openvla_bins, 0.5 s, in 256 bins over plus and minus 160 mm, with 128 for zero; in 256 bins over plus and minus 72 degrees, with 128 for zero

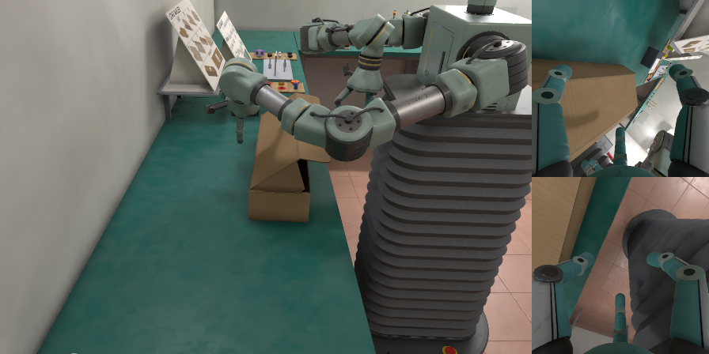R 261 -163 1188, -8 86 50, 100 9 1, 85, tips 0 -50 147, 43 25 146, -44 25 147. L -58 -182 1184, 2 17 99, -76 -64 12, 142, tips 0 81 146, 70 -41 147, -70 -41 147. Base. Camera 1436, 2 -86 -50

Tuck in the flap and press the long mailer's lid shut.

112 148 140 128 130 127 152 128 128 128 128 128 128 128 128 128 148 157 151 115 127 128 255 128 128 128 128 128 128 128 128 128 128 128 128
